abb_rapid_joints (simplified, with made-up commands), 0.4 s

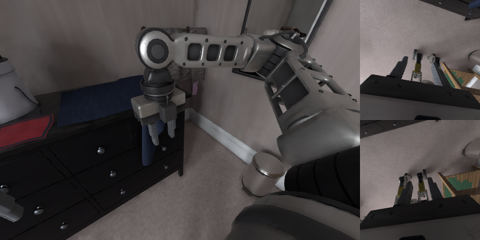R joints 112 49 -92 122 110 -94 74, 344 -166 1082, 0 0 -100, 0 -100 0, 39. L joints 116 49 -100 123 -71 89 -107, 345 163 1066, 0 0 -100, 1 -100 0, 61. Torso joints 432. Base. Head -36 36. Camera 111 -52 1321, 65 -48 -59, -59 -81 0
T_ROB_R: MoveAbsJ [111.8,49.3,-92.5,122.4,109.7,-94.4,73.6], v10, fine, tool0;
T_ROB_R: g_MoveTo 38.8;
T_ROB_L: MoveAbsJ [116.0,48.8,-100.4,123.3,-70.6,88.6,-107.0], v10, fine, tool0;
T_ROB_L: g_MoveTo 61.1;
Set_torso [432.1];
Set_base [0.0,0.0,0.0];
Set_head [-36.1,36.0];

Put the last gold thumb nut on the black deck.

T_ROB_R: MoveAbsJ [111.7,49.5,-92.5,122.5,109.6,-94.4,73.5], v150, fine, tool0;
T_ROB_L: MoveAbsJ [116.0,48.7,-100.4,123.2,-70.5,88.6,-106.9], v300, fine, tool0;
Set_base [50.9,-4.2,-9.2];
